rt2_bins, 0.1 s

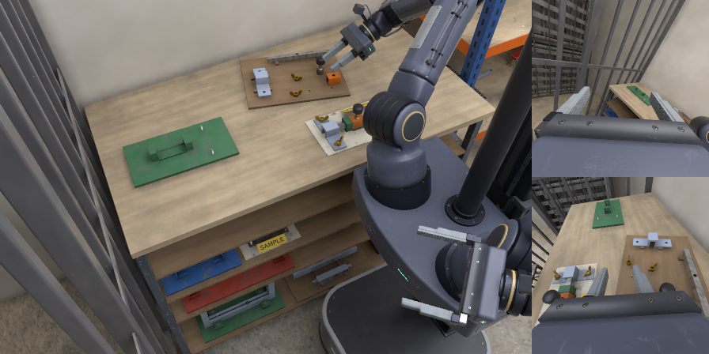R 6 -570 122, 85 -6 -52, -8 -100 -2, 45. L 284 164 312, 69 -72 -7, -68 -67 29, 110. Base. Camera 635 415 1003, -24 -59 -77, -90 42 -4

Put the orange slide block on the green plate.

0 118 120 117 127 131 120 151 128 128 128 128 128 128 0 128 128 128
